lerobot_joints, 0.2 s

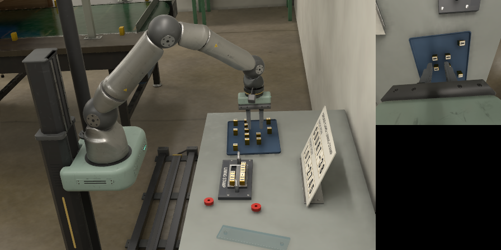R joints 12 38 37 99 -28 53 126, 550 139 79, 0 0 -100, -100 -2 0, 30. Torso joints 463. Base. Camera 596 -1552 977, -15 87 -46, 99 12 -9
{"j1.pos": 12.0, "j2.pos": 37.8, "j3.pos": 37.4, "j4.pos": 99.3, "j5.pos": -28.1, "j6.pos": 52.8, "j7.pos": 126.0, "grip.pos": 27, "t1.pos": 462.9, "forward.pos": 0.0, "left.pos": 0.0, "turn_left.pos": 0.0}

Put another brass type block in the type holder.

{"j1.pos": 5.7, "j2.pos": 41.3, "j3.pos": 36.9, "j4.pos": 92.9, "j5.pos": -28.9, "j6.pos": 55.6, "j7.pos": 129.8, "grip.pos": 27, "t1.pos": 463.3, "forward.pos": 0.0, "left.pos": 0.1, "turn_left.pos": 0.0}
